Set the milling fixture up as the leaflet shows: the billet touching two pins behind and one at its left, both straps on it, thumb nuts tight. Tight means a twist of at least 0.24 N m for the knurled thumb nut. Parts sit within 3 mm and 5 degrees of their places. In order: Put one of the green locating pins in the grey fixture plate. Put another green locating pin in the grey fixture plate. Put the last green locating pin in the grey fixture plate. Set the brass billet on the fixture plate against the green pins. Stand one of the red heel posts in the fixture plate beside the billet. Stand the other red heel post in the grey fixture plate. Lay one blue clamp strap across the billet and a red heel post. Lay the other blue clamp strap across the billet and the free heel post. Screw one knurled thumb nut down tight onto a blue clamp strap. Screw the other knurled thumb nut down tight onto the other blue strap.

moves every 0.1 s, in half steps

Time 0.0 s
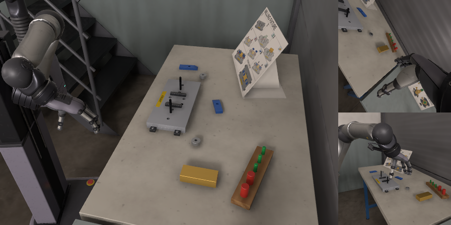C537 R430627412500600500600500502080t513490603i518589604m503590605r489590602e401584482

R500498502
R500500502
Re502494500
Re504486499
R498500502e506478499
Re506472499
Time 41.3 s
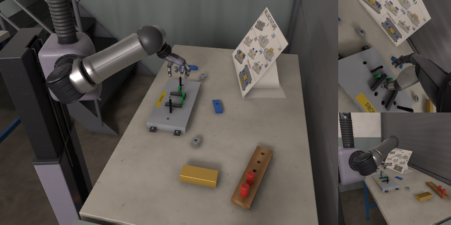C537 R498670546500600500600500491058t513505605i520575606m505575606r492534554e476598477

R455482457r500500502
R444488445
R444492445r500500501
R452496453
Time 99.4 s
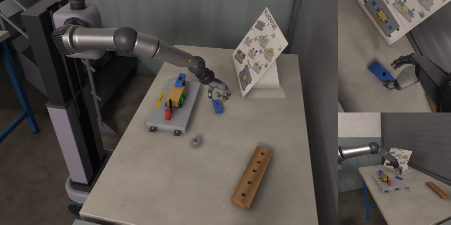C537 R541689526500600500600500504042t513512604i520566606m506566606r492534555e454610507

hold
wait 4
R497498504
hold
hold
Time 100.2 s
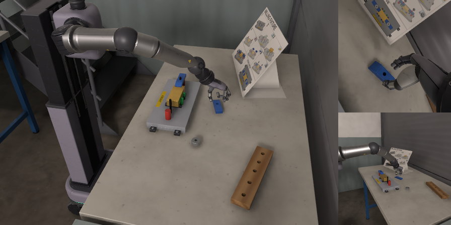C537 R541690526500600500600500504042t513512604i520566606m506566606r492534555e454610507

hold
R500506500
R499516498
R499526498
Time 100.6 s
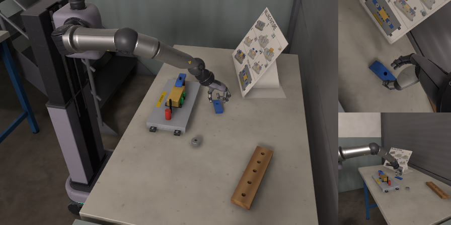C537 R541691526500600500600500504042t513512604i520566606m506566606r492534555e454611507

R499528498
R500526500500498500500
R498522501t500504500i500495500m500495500
R499514503t500505500i500494500m500494500
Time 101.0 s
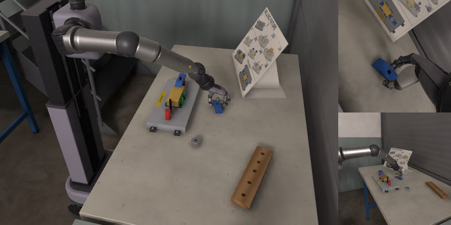C537 R541696526500600500600500505038t513513605i520564606m506564606r492534555e455614508

Rt500505500i500494500m500494500e502510499
Rt500505500i500493500m500494500
R498498501500502500500t500504500i500493500m500494500
Rt500504500i500493500m500494500
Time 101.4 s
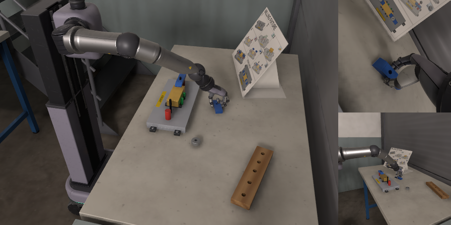C537 R541697526500600500600500505027t513518605i520557606m506558606r492534555e455615508

Rt500504499i500497499m500497499
Rt501513497i499494498m499494497r500500498
Rt502522494i498490497m499491496
Rt502524493i498489497m499490496r500500497
R498494501t502524493i498487496m499489496
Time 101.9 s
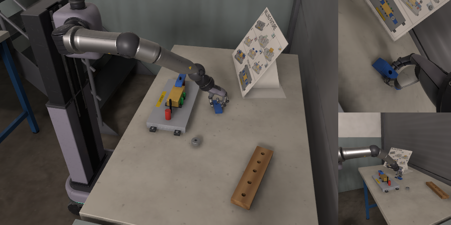C537 R541697526500600500600500505025t512519604i520556606m505556605r492534553e455615508

R498478501r500500498
R498456501r500500498
R491424500499502498500r500500498
R478398496e470428473
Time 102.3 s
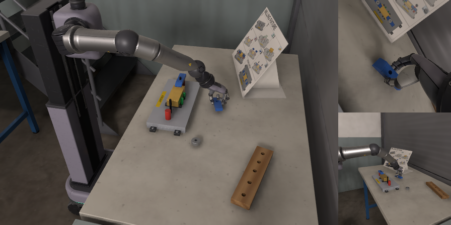C537 R541693526500600500600500504024t512519605i520556606m504556605r492534551e454611507

R458386488499506498500r500500498e454410465
R439384483500510500500e441404461
R417396476500514500500e429402461
R401410471500518500500r500501498e418406460
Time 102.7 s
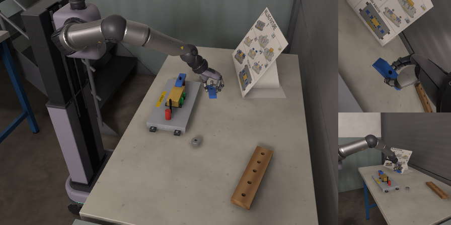C537 R532673522501600500600499499024t512519605i520556606m504556605r492534549e445594500

R387430467501520502500e408418458
R379446464501520502500e402432459
R375466460499522503500e398450457
R373482461498522501500r500501499
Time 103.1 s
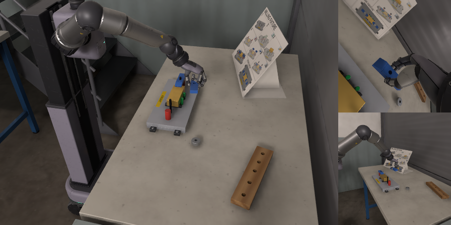C537 R512663516501600500599499487024t512519605i520556606m504556605r492535548e429582493

R378502463498522501500
R390516468501518502500
R417528476501514502500
R445534486501510502500
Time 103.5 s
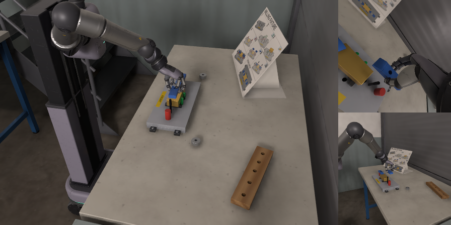C537 R494665509501600500597499476024t512519605i520556606m504556605r492536547e414580485

R469534494
R487530500
R496520500
hold
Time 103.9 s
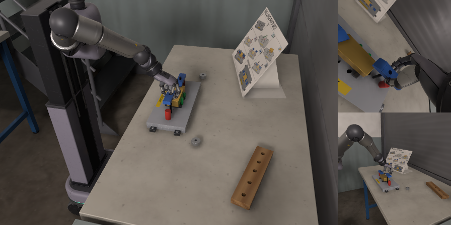C537 R490671508500600500597500474024t512519605i520556606m504556605r492536547e414583483

hold
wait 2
R500498504
R500502504
R500506504
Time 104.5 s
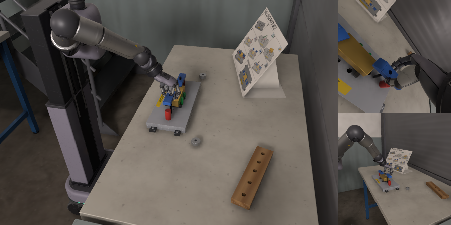C537 R490671508500600500597500474024t512519605i520556606m504556605r492536547e414584483

R500510504
R499512503
R499512503
R499512503t501524492
